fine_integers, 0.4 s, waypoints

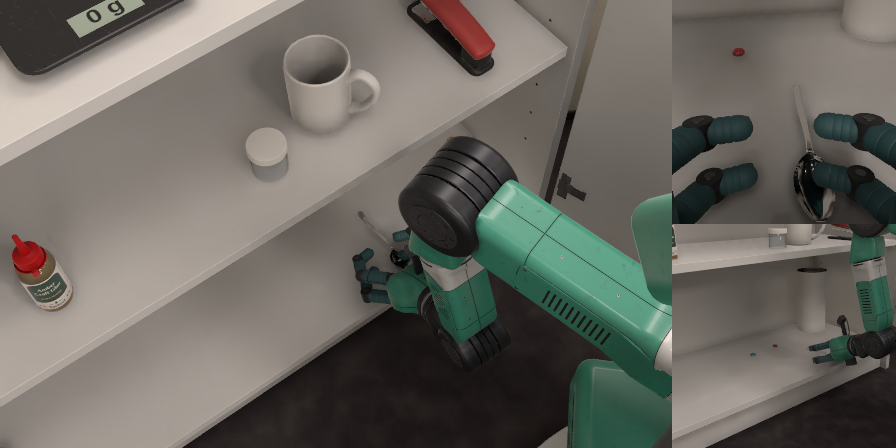R 397 445 126, 69 59 -43, 65 -76 0, 36, tips 18 -26 130, 18 26 131, -18 27 130, -18 -26 131. Camera -289 336 1359, 50 13 -85, 17 -98 -5
39716,44519,12637,-22300,-8290,-14141,3633,1842,-2607,13017,1842,2626,13081,-1842,2661,13022,-1842,-2622,13069

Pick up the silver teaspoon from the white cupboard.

40588,43289,12960,-21985,-8744,-13936,3671,1842,-2612,13017,1842,2635,13073,-1842,2651,13029,-1842,-2616,13072
